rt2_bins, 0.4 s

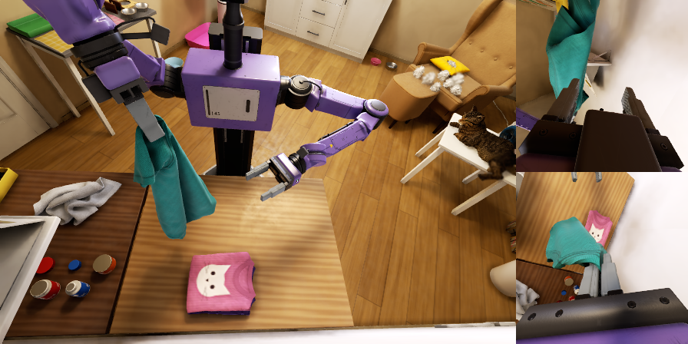R 523 -114 562, 27 35 -90, 72 55 43, 7. L 481 98 321, 55 -83 -5, 83 55 0, 69. Base. Camera 817 48 883, -56 8 -82, -1 100 10

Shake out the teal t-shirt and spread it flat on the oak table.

0 123 128 127 102 117 181 236 128 126 128 128 129 123 68 128 128 128
